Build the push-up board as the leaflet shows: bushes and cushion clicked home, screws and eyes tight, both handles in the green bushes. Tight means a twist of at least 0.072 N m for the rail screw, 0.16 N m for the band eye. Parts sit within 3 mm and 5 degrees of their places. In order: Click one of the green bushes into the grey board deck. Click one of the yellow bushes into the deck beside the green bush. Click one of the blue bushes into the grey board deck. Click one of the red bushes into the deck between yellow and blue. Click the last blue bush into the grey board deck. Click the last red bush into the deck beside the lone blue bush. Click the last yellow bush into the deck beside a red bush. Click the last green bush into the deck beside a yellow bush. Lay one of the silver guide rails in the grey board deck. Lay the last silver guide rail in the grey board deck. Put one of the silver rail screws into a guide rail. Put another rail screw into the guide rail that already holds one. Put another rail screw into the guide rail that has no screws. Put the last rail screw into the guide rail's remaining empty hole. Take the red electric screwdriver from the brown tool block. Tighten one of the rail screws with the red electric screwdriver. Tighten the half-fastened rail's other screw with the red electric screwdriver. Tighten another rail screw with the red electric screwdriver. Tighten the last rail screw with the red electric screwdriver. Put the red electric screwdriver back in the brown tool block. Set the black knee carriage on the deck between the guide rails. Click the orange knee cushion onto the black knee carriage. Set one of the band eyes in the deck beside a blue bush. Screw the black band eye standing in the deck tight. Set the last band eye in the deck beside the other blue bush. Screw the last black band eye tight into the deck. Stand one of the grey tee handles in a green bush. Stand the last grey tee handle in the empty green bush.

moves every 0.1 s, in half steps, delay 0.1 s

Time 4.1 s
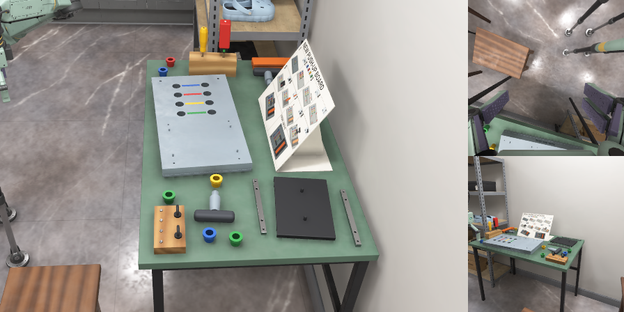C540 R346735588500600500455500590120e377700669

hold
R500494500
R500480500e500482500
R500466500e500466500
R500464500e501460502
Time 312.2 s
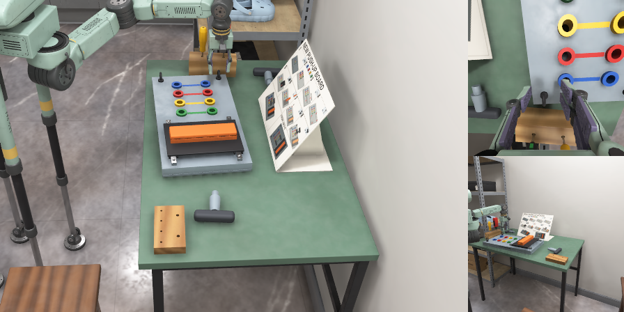C540 R505772695500600504401500490052e416725705

R500496385506502500500
R501496387506502500500
R501496384506502500500
R501496387504502502500
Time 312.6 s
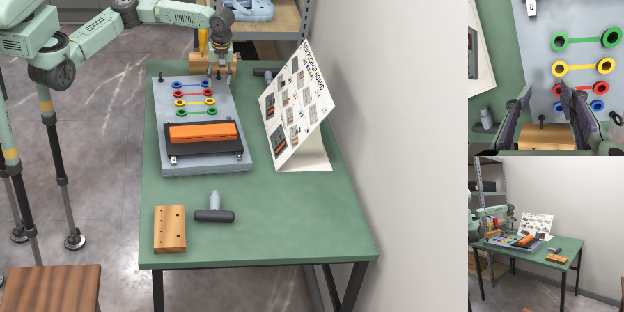C540 R505771672500600509400501491052e422722701

R500496385504504502500
R501496387506504500500
R500496385506502500500
R501496387506502500500
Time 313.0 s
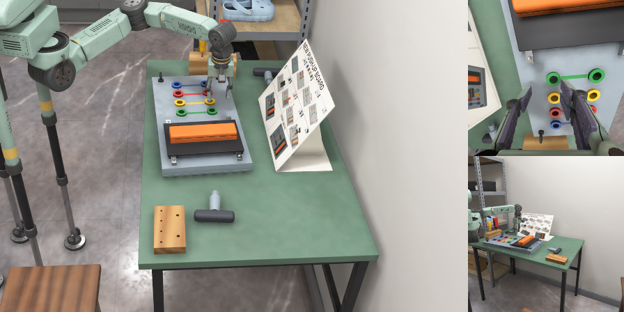C540 R505771648499599514400500493052e432719692

R501496387506502500500
R501496387506502500500
R500494385506502500500
R501494387507504499500
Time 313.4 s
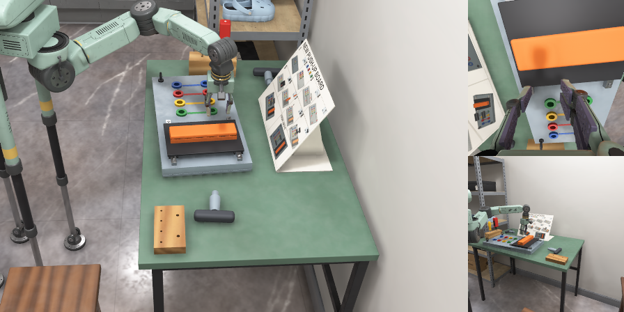C540 R505770625499598518400500494052e442717678

R501496387507504499500
R501496387506502500500
R500496382506502500500
R500496385506502500500
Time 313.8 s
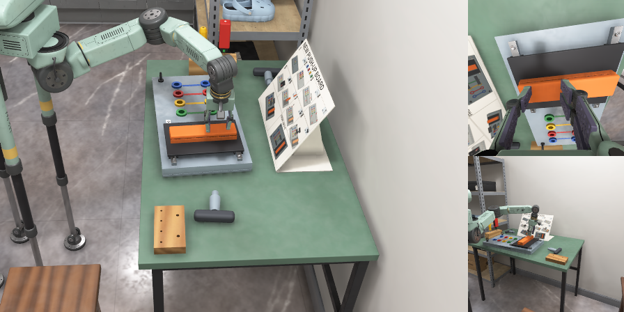C540 R505769601499597523400500496052e452715660

R501496387506502500500
R501496387507504499500
R499496388507504499500e507492381
R501496387506502498500e499492378
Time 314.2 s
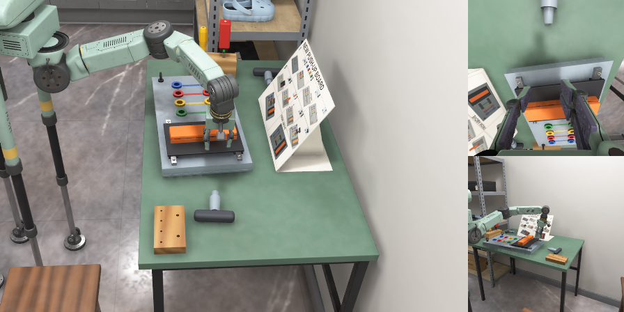C540 R505768578499596528400499498052e457715637

R501496387506502498500
R500504385507504499500
R500520401
R501542418504502499500
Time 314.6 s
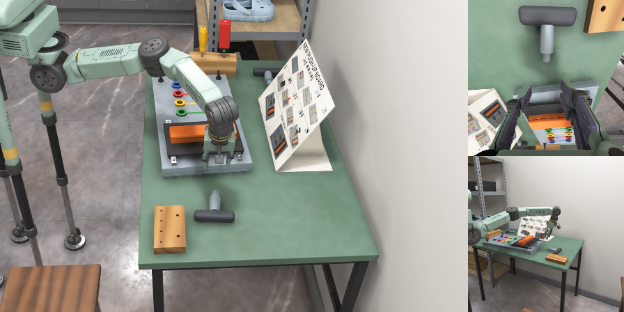C540 R505767554499594533400499499052e456716610

R502562446
R501574470
R502564490
R502536499
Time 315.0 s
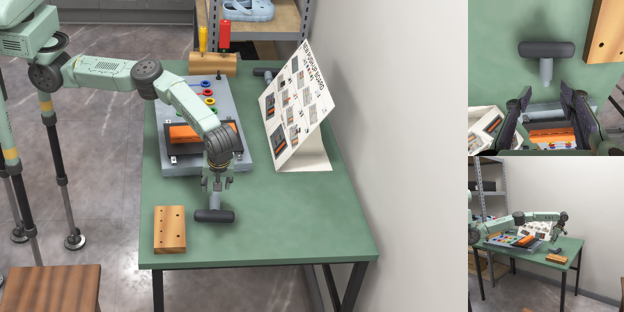C540 R505778541499594535400499500052e453724594

R500512500
hold
hold
R499524498500502500500
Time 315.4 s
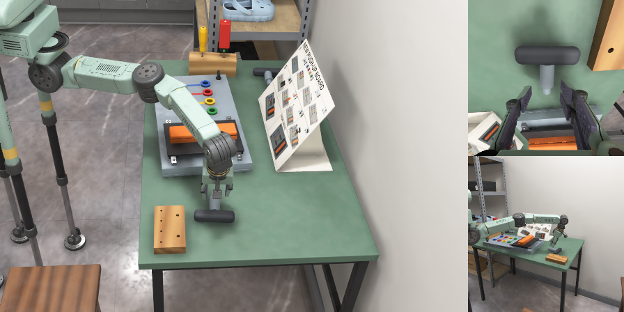C540 R505783541500594535400500500052e454726594

R497548500
R496562501
R498558501
R500536500
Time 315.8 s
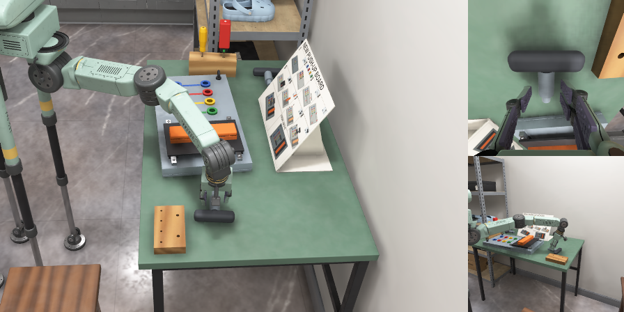C540 R504791541500594535400500501052e454730595

hold
R500500500
hold
R500500500500500500470
